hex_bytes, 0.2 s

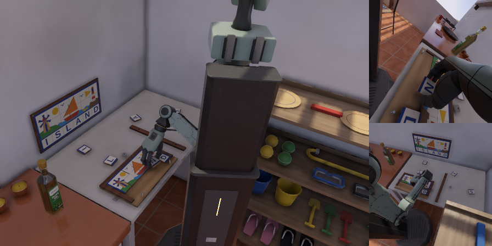R -78 1079 1134, -2 100 0, -59 -1 -81, 51, tips 21 20 149, 31 91 150, 8 90 150, -14 51 68. Base. Camera 1145, 5 59 81, 100 -8 0

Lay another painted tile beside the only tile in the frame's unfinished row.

89A7BC8677FA80F6B0AEB800800800800800800800800800800800800800800800
